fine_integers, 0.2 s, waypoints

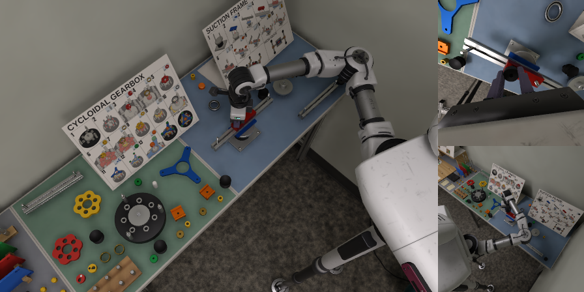R 647 249 151, 1 0 -100, 89 -46 1, 29. Base. Camera 79 569 1227, 41 -19 -89, -39 -92 1
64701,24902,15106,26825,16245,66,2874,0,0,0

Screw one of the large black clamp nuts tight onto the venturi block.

64701,24902,14706,26887,16277,1,0,0,0,0
